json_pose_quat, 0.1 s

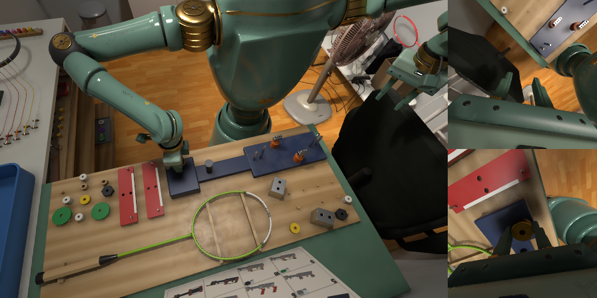R 321 -376 82, 0 1 -100, -98 19 1, 41. L 402 218 303, 0 1 -100, -87 -50 -1, 42. Base. Camera 658 -339 733, -46 16 -87, 28 96 3
{"right": {"position": [0.321, -0.376, 0.082], "rotation": [0.002, -0.637, 0.771, 0.006], "gripper": 0.041}, "left": {"position": [0.402, 0.218, 0.303], "rotation": [0.004, -0.866, 0.499, 0.002], "gripper": 0.042}, "base": [0.000, 0.000, 0.000]}

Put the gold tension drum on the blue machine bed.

{"right": {"position": [0.321, -0.376, 0.076], "rotation": [0.003, -0.637, 0.771, 0.005], "gripper": 0.031}, "left": {"position": [0.402, 0.218, 0.302]}}
